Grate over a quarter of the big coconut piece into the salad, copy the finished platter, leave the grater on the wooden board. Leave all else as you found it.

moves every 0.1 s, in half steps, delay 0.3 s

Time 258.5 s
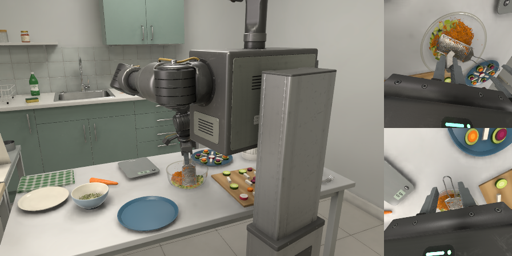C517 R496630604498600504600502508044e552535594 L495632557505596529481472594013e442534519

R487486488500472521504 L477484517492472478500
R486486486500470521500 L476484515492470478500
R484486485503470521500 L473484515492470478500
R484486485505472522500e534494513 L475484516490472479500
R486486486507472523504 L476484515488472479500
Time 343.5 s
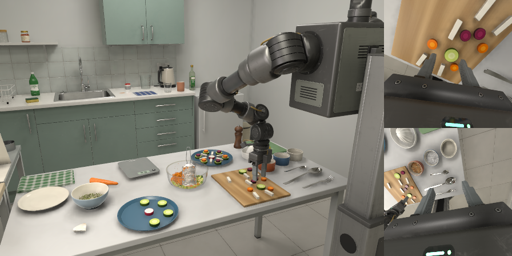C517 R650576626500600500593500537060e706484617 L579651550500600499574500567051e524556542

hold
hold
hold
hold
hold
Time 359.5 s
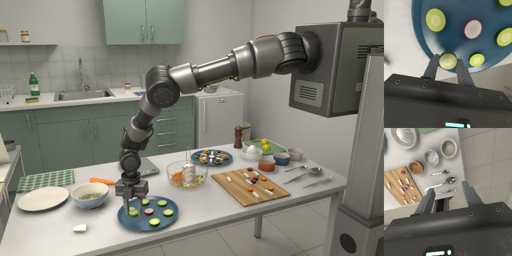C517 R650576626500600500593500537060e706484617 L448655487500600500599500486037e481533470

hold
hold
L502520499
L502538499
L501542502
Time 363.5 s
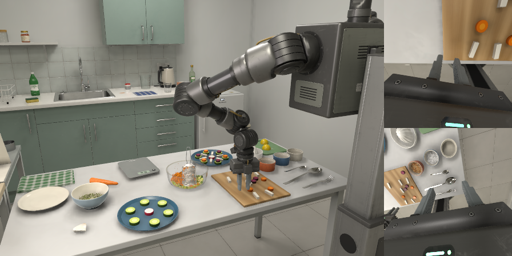C517 R650576626500600500593500537060e706484617 L558649524500600500598500519024e501554520

hold
L497500500
hold
L500500500
hold
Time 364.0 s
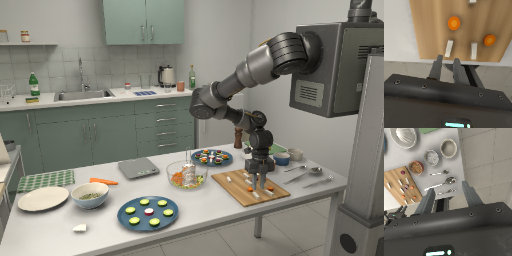C517 R650576626500600500593500537060e706484617 L572651528500600500597500523024e513560531

hold
L499524498
L497546500500498500496
L499552498
L500542500
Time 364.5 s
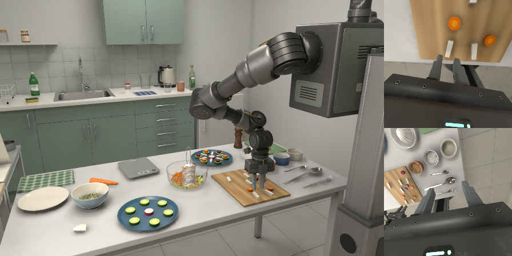C517 R650576626500600500593500537060e706484617 L572651528500600500597500523024e513560530

L500524500500500500496
L500508500
L502500499500500500496
hold
L500500500500500500497
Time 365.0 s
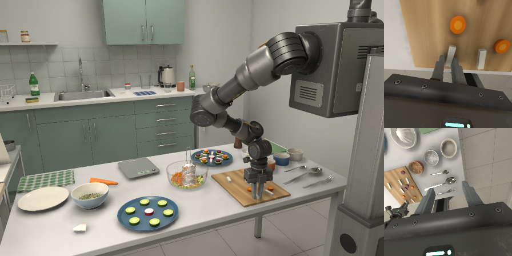C517 R650576626500600500593500537060e706484617 L571662528500600500597500523016e514565526

hold
L500500500500500500497
hold
hold
hold
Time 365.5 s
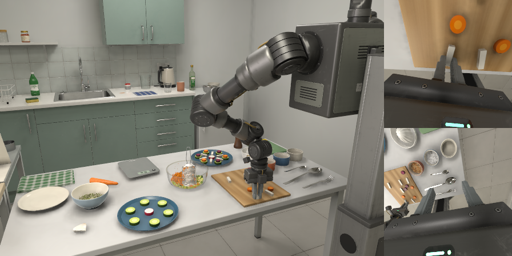C517 R650576626500600500593500537060e706484617 L571662528500600500597500523012e514565526

L493472498500498500500
L479446494500492500500e475462508
L451448489500480500500
L424466481500470500500
L404478477500464500500
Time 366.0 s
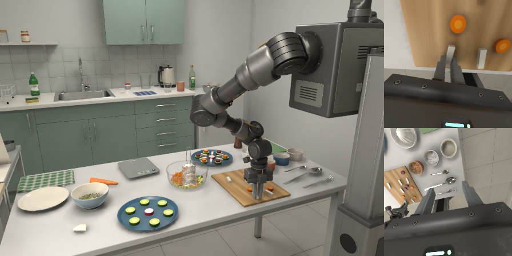C517 R650576626500600500593500537060e706484617 L571660528500600500597500524012e513564526

L399484473500466500500
L403488475500470500500
L411490479500472500500
L422494479500470500500
L430496483500466500500e468466438
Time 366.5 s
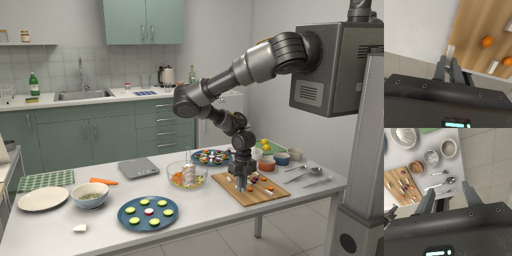C517 R650576626500600500593500537060e706484617 L551651523500600500588500548012e496552511

L429498484500462500500e475468443
L428498483500462500500e478468443
L422498479500464500500
L419498479500464500500
L417498479500462500500
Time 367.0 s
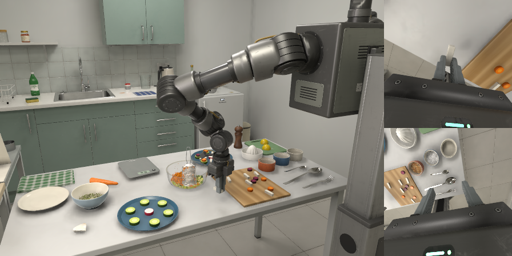C517 R650576626500600500593500537060e706484617 L529649518500600500569500572012e485543492

L412500477500462500500
L414500479501464502500
L414502479501464502500
L417504479500464500500
L421504481500464500500
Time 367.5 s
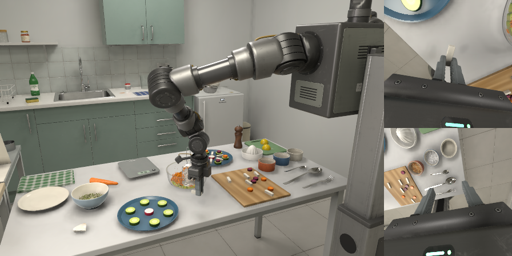C517 R650576626500600500593500537060e706484617 L507649513500600500540500592012e481535476

L424504481500462500500
L424504481498462501500
L417506479498466501500e500498497
L407510477500466500500e500500506
L401514476501464502500
